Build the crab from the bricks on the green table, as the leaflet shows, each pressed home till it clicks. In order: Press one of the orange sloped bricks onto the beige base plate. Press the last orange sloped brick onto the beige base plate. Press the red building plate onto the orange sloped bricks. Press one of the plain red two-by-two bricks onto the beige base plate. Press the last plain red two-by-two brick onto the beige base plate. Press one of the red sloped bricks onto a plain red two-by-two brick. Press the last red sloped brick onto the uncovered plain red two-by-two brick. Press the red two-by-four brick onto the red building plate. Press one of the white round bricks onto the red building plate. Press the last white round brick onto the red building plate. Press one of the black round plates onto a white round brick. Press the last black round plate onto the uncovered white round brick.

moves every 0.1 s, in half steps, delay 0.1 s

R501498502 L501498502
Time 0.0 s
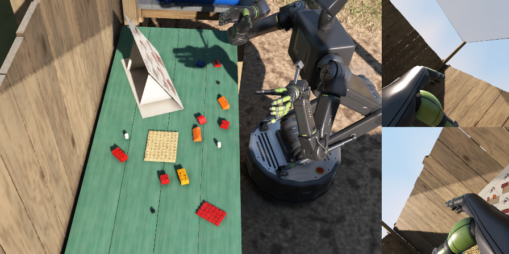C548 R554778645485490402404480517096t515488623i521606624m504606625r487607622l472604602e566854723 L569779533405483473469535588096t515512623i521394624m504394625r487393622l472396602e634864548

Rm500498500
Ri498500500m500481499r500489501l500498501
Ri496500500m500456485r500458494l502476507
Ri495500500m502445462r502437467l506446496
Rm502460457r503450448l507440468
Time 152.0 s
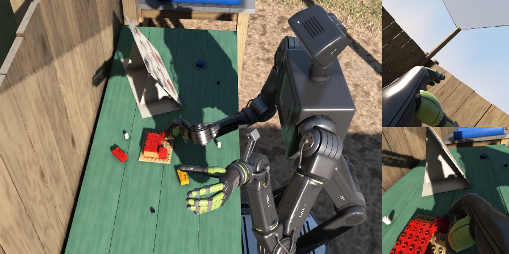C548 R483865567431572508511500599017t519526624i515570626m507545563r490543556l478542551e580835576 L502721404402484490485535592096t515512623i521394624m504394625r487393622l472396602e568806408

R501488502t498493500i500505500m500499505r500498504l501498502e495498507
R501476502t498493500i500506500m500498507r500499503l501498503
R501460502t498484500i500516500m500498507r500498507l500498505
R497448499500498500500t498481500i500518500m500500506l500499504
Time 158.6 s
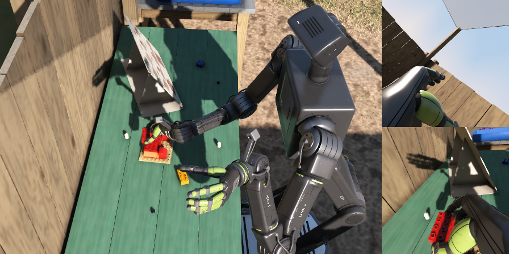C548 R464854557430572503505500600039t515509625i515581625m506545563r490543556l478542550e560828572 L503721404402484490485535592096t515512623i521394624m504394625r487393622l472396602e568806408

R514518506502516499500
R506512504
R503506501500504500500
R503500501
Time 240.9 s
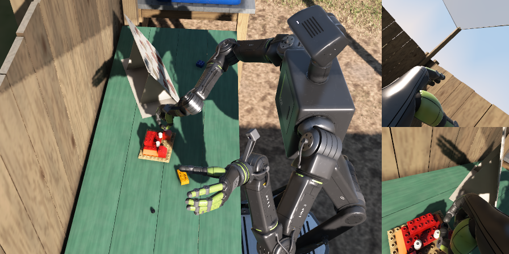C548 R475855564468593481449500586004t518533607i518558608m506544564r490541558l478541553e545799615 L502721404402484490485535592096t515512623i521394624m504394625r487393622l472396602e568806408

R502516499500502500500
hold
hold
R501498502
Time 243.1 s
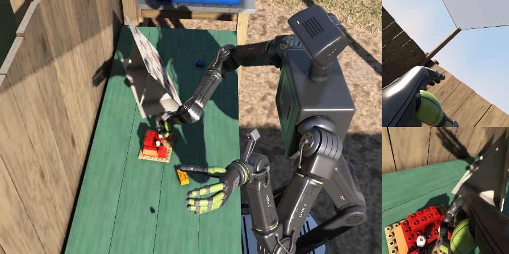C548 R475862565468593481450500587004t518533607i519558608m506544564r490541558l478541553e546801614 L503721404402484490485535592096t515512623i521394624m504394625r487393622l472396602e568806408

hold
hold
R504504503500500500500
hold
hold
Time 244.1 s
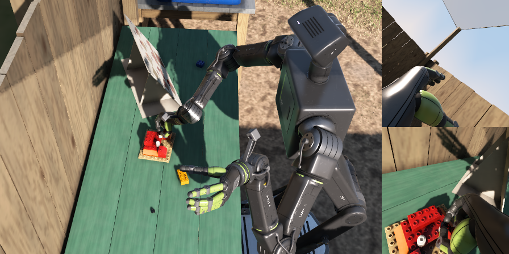C548 R475862565467592481450500587004t519533606i518559608m506544564r490541558l478541553e546801614 L503721404402484490485535592096t515512623i521394624m504394625r487393622l472396602e568806408

R505510502
hold
R504510505
hold
R503510505
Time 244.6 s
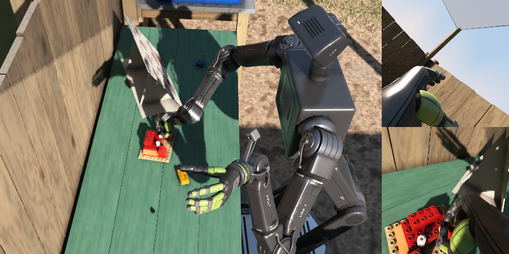C548 R475862565467592481450500587004t519533606i518559608m506544564r490541558l478541553e546801614 L503721404402484490485535592096t515512623i521394624m504394625r487393622l472396602e568806408

R502510504
hold
R504510503
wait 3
R502504504
R502500504t500502499i501495498r500501500
R500498504t500501500i500498500
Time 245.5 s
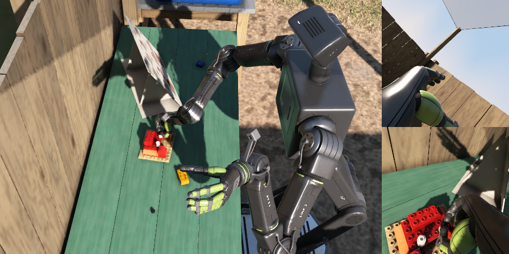C548 R475862565467593481450500587004t519533606i518559608m506544564r490541558l478541553e546801614 L503721404402484490485535592096t515512623i521394624m504394625r487393622l472396602e568806408

R500496504t500499500i500501500r500499500
R501496502t500497500i500504500r500499500
R503494501t500494500i500506500
R502486499t499496500i499506499m500499504r500500503l500498502
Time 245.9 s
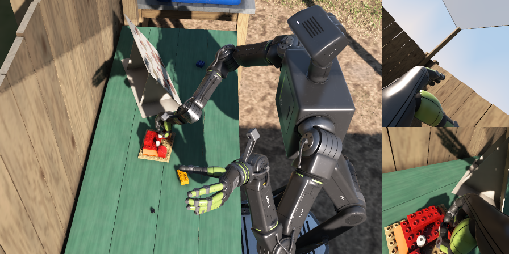C548 R475862565468593481450500587007t519531606i519561608m506544564r490541558l478541553e546801614 L502721405402484490485535592096t515512623i521394624m504394625r487393622l472396602e568806408

R501476502t499497500i499505499m500499507r500499504l500499504
R502462499t499499500i499503500m500499507
R502450495m500500505r500498503l500500503e489478505
R501446470500494500500m500500503r500500502
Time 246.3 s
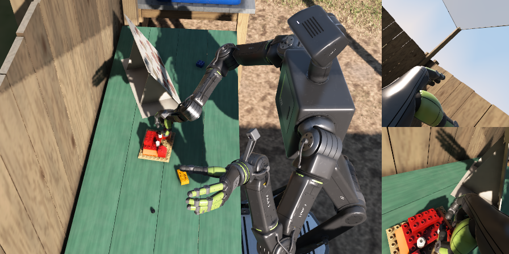C548 R475856564468593481450500587013t518527606i517567608m506543571r491540562l478540556e545798615 L503721405402484490485535592096t515512623i521394624m504394625r487393622l472396602e568806408

R502452444500488500500r500500502l500500502
R501468420500482500500m500500501r500500502
R501480406500476500500r499501503l501499502e468502453
R501492402500472500500e469502450
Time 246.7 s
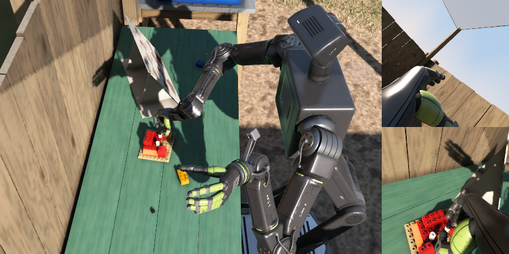C548 R475848551470593478442500581013t518527606i517567608m506543574r491539564l478540558e539798608 L503721405402484490484535592096t515512623i521394624m504394625r487393622l472396602e568806408

R502498403498472501500e475504448
R502502403498472501500e478506446
R502506403500470500500e479506443
R502510403500470500500e482506440
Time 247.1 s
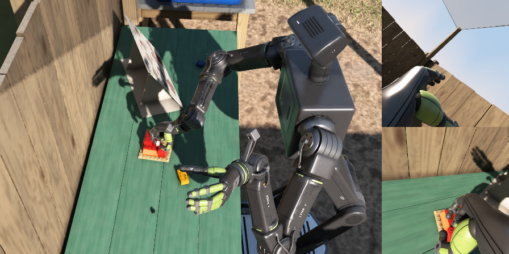C548 R476848529475593472426500567013t518527606i517567608m506543574r490540566l479539560e534799596 L503721404402484490484535592096t515512623i521394624m504394625r487393622l472396602e568806408

R502510403498472501500e484504439
R500512404498472501500e486504438
R501516406500472500500e489504436
R503520405500472500500e493504435
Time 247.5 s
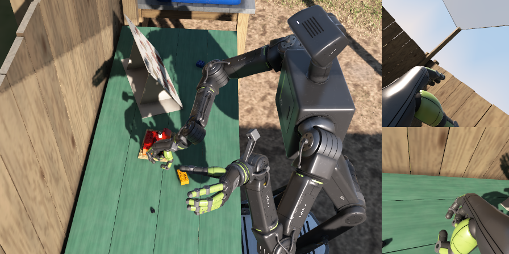C548 R476851508482593467413500549013t518527606i517567608m506543574r490540566l479539560e531800582 L503721404402484490485535592096t515512623i521394624m504394625r487393622l472396602e568806408

R501522406498472501500e496502433
R502526408498472501500e500502431
R502530412498472501500e504504431
R503534428498476501500e508506438
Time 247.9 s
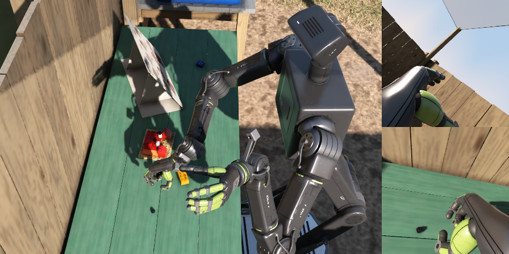C548 R476857487489593464405500530013t518527606i517567608m506543574r490540566l479539560e531800567 L503721404402484490484535592096t515512623i521394624m504394625r487393622l472396602e568806408

R503534447500480500500
R502532468500486500500
R502526486498492501500
R501514497
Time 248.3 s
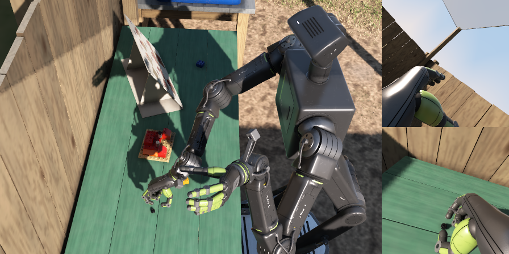C548 R476864476494593463401500517013t518527606i517567608m506543574r490540566l479539560e533802559 L503721404402484490485535592096t515512623i521394624m504394625r487393622l472396602e568806408

hold
hold
hold
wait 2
R503496505
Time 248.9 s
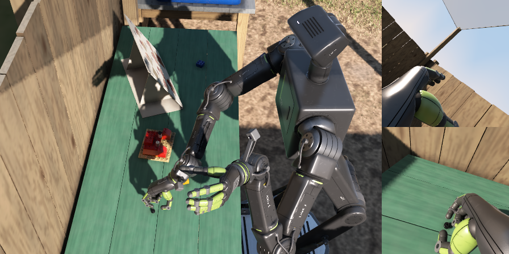C548 R476865476494593463401500516013t518527606i517567608m506543574r490540566l479539560e533802559 L503721404402484490485535592096t515512623i521394624m504394625r487393622l472396602e568806408

R502496508
hold
hold
hold
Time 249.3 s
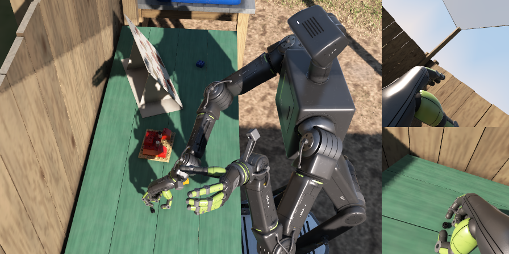C548 R476865476494593463401500516013t518527606i517567608m506543574r490540566l479539560e533802560 L503721404402484490485535592096t515512623i521394624m504394625r487393622l472396602e568806408

R493512503
R484526508
R481532511
R483528511501500502500
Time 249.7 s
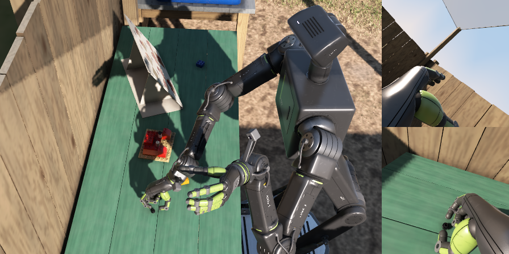C548 R473870477494593463401500516013t518527606i517567608m506543574r490540566l479539560e534803558 L503721404402484490485535592096t515512623i521394624m504394625r487393622l472396602e568806408

R490524507
R500520504
R502514504
R503508501500500500500
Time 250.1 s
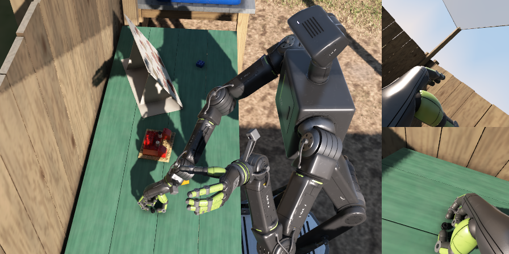C548 R472875478493593463401500516013t518527606i517567608m506543574r490540566l479539560e536805555 L503721404402484490485535592096t515512623i521394624m504394625r487393622l472396602e568806408

hold
hold
Rt500505500i501495500
hold
Ri501495500
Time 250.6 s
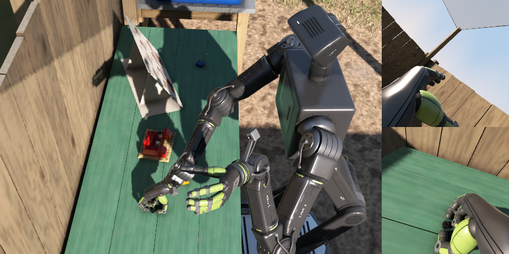C548 R472876478494593463401500516010t518529606i518565608m506543574r490540566l479539560e536805555 L503721404402484490485535592096t515512623i521394624m504394625r487393622l472396602e568806408

Ri500495500
Rt500501500i500495500
Rt500502500i500495500
Rt500499499i500499499
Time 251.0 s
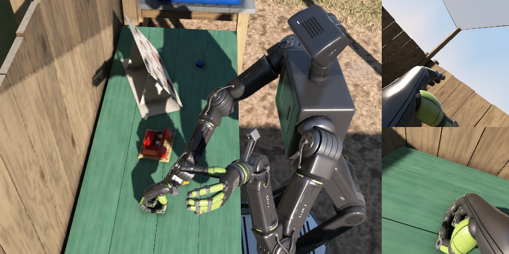C548 R472876478494593463401500516004t518532606i518559608m506543574r490540566l479539560e536805555 L503721404402484490485535592096t515512623i521394624m504394625r487393622l472396602e568806408

Rt500502498i501497497m500500498r500500498l500500498
Rm500500497r500500497l501500497
Rt500504499i500496499m500500497
Rt500502499i500496499m500500497r500500497l501500497
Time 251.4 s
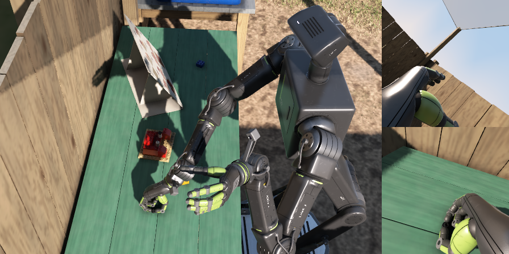C548 R472876478494593463401500516004t518532606i519559607m506543571r490540564l479539558e536805555 L503721404402484490485535592096t515512623i521394624m504394625r487393622l472396602e568806408

Rt500501500i500497499m500500497r500500497
Rl500501498
R501498502r500501498
R501492502
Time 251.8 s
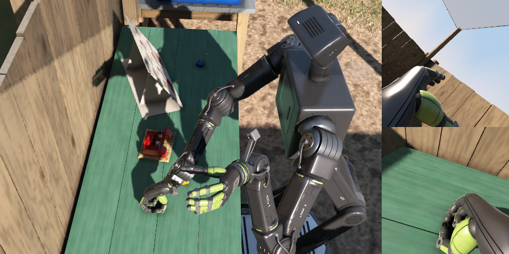C548 R472876478494593463401500516004t518533606i518559608m506543568r490540561l479540555e536805555 L503721404402484490485535592096t515512623i521394624m504394625r487393622l472396602e568806408

R501484502
R501470502e486486511
R502456504e480480519
R503442516500498500500
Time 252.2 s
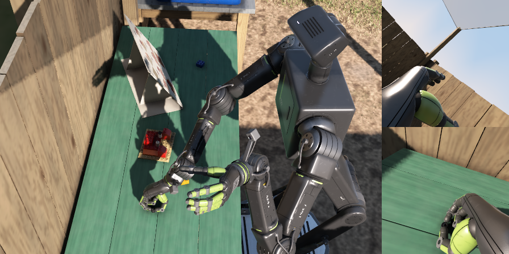C548 R472871478493593463401500516003t518533607i518559608m506543568r490541560l479540555e533802558 L502721404402484490485535592096t515512623i521394624m504394625r487393622l472396602e568806408

R504436531500496500500
R503442556500490500500
R503452579500484500500
R503462592499482498500m500501500e490470607
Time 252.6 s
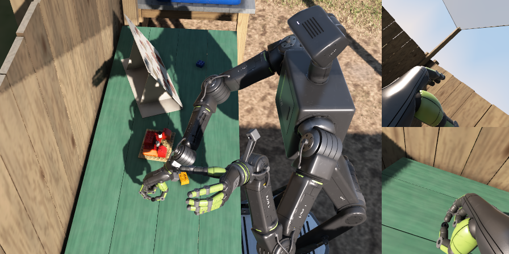C548 R472859487495593463401499511003t518533607i518559608m506543568r490541560l479540555e529798575 L503721404402484490485535592096t515512623i521394624m504394625r487393622l472396602e568806408

R504470596499480498500t500503498i501496498m500501499e497466604
R505478598500480500500i501495498r500501499l500501499e507468601
R505484598500480500500t500504498m500500498r500501498e513470596
R505488598499480498500m500500498l500501498e519470589
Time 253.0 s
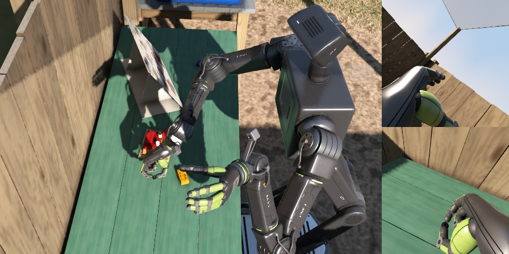C548 R473854508500593463400499497004t518533607i518559608m506544567r490541560l478541554e530791597 L502721405402484490485535592096t515512623i521394624m504394625r487393622l472396602e568806408

R505490598499480498500t500503498e522464583
R504492600500480500500t500502499i501497499l501500500e524458577
R504496600498480501500m500500501r500500501e525458570
R504502600500482500500i500497499m500500502l500499502e523454560
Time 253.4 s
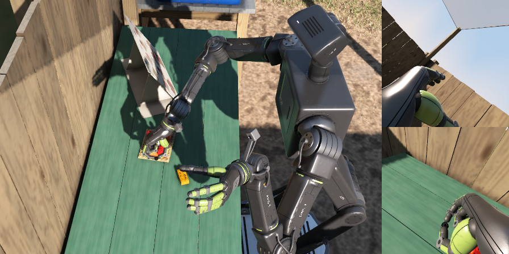C548 R474852529506593463402499482004t518533607i519559608m507544565r490542558l479541553e536783614 L503721404402484490485535592096t515512623i521394624m504394625r487393622l472396602e569806408

R504506596500482500500t500502498e519454549
R504510582499482498500e515460535
R503514565499486498500e507472519
R502518541500490500500e501486506
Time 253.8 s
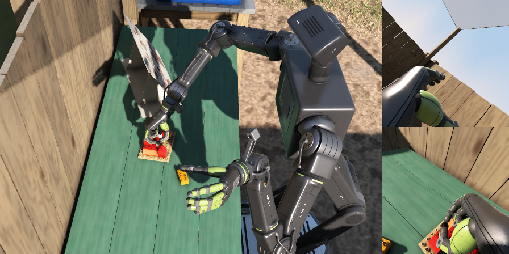C548 R475855548512593464405500469004t518533606i518559609m507544567r490542559l478540554e539775623 L503721405402484490485535592096t515512623i521394624m504394625r487393622l472396602e569806408

R502520523
R504512509
hold
hold
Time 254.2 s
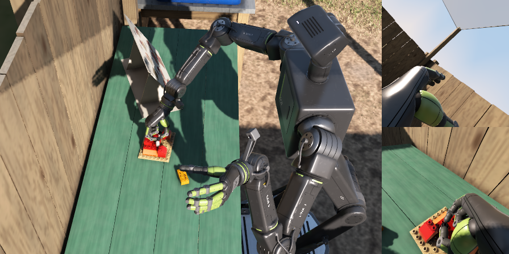C548 R475858552512593464406500466003t518533606i518559609m507544567r490542559l478540554e539775623 L502721405402484490485535592096t515512623i521394624m504394625r487393622l472396602e568806408

R502498499
R500500500
R498508501
R498516501
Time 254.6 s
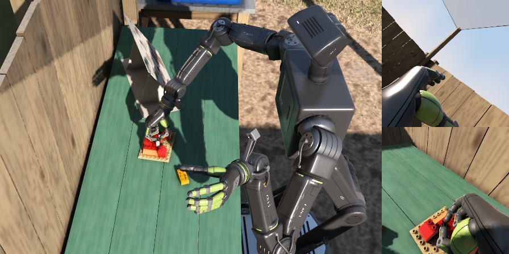C548 R474859552513593464406500466003t518533606i518559609m507544567r490542559l478540554e539776622 L503721405402484490485535592096t515512623i521394624m504394625r487393622l472396602e568806408

R498514501
R498508501
R500504500
R502502499
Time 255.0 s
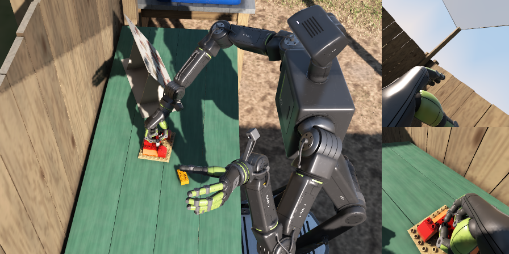C548 R473861552513593464406500466004t518533606i518559609m507544567r490542559l478540554e539778621 L503721405402484490485535592096t515512623i521394624m504394625r487393622l472396602e568806408

hold
hold
Rt499502499i501495498r500500501
Rt499501499i501496498
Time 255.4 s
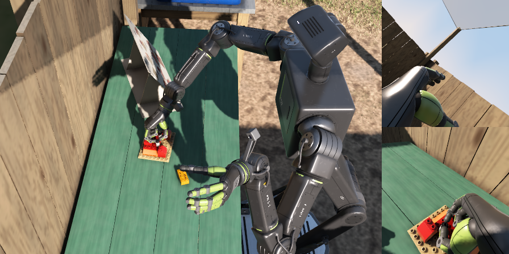C548 R473862552513593464406500466003t518533606i518559609m507544567r490542560l478540555e539778621 L502721405402484490485535592096t515512623i521394624m504394625r487393622l472396602e568806408

Rm500500501
hold
hold
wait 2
R504500498
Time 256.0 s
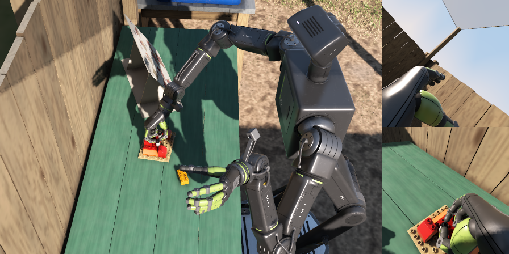C548 R473862552513593464406500466004t518533606i518559609m507544568r490542560l478540555e539778621 L503721405402484490485535592096t515512623i521394624m504394625r487393622l472396602e568806408

hold
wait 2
Rt500502499i501495498
R503500501m500500499r500500499l501500499
R503502501t500503499i501495497m500500498r500500498
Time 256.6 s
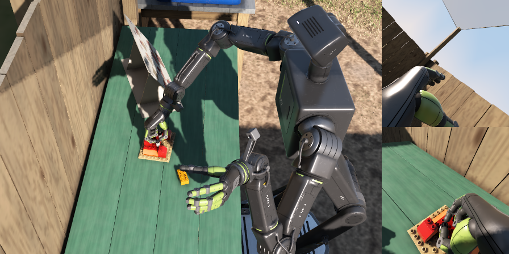C548 R473862552513593464406500466004t518533606i519559608m507544568r490542560l478540555e539778621 L503721405402484490485535592096t515512623i521394624m504394625r487393622l472396602e568806408

R503504501l500501498
R503504501m500500498
R503506501r500501499
R504506503
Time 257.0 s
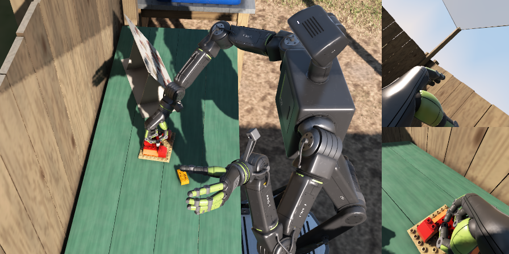C548 R473862552512593464406500466004t518533607i519558608m507544566r490542558l478541553e539778621 L503721405402484490485535592096t515512623i521394624m504394625r487393622l472396602e568806408

hold
hold
hold
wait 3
R504506503
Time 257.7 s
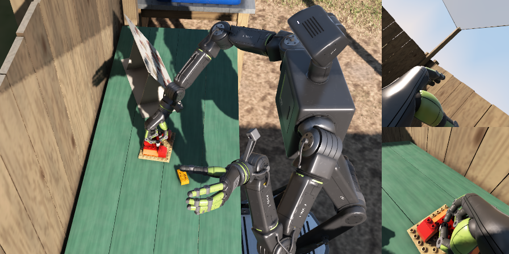C548 R473862552512593464406500466004t518533607i519558608m507544565r490543558l478541553e539778621 L503721405402484490485535592096t515512623i521394624m504394625r487393622l472396602e568806408

R504508503
R504510503
R504512503
hold
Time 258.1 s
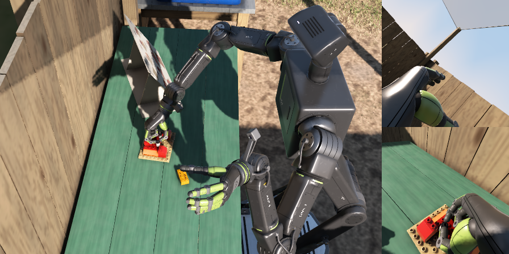C548 R473863552512592464406499466004t518533606i519559607m507544565r490543558l478541553e539779621 L503720405402483490484535592096t515512623i521394624m504394625r487393622l472396602e568806408

R504510505
hold
hold
R504510503
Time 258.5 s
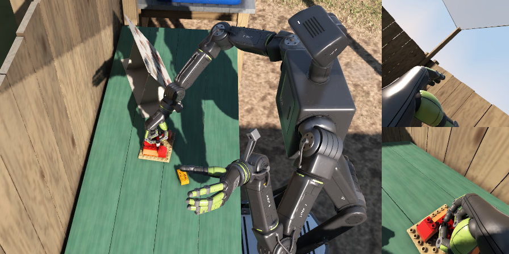C548 R473863552512593464406499466004t519533606i519559607m507544565r490543558l478541553e539779621 L503721405402484490485535592096t515512623i521394624m504394625r487393622l472396602e568806408

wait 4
R504504503
R503500501i500496500m500500499
R504498500t500501500i500499500m500500499
R504496500t500499500i500501500m500500501
R503496501t500496499i500503499m500500501
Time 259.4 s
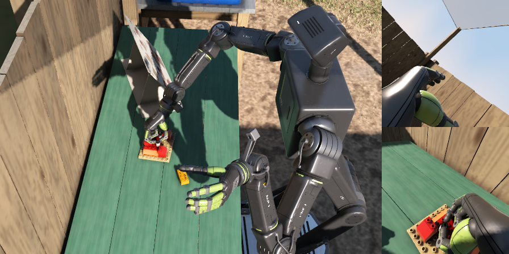C548 R473863552513593464406500466004t518533607i519559608m507544564r490543558l478541553e539778621 L502721405402484490485535592096t515512623i521394624m504394625r487393622l472396602e568806408

R502494499t500494500i500505500
R502486499t500496500i499506500m500500502r500499502l500499501
R503476501t499496500i499507500m500499505r500498503l500499504e497482504
R501464502t497490501i498513500m500500506r500498504l500500503
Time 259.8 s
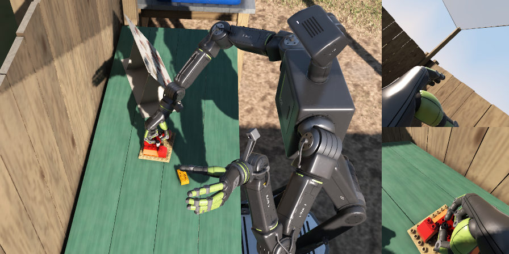C548 R474861552513593464406500466012t518527606i518565607m507544567r490542559l478541553e539777622 L503721405402484490485535592096t515512623i521394624m504394625r487393622l472396602e568806408

R501452502t498491500m500500505r500498503l500500503
R502440508t498493500m500500504r500499503
R500430518t500497500l500500502
R498424532t500499500r500501503l501499503
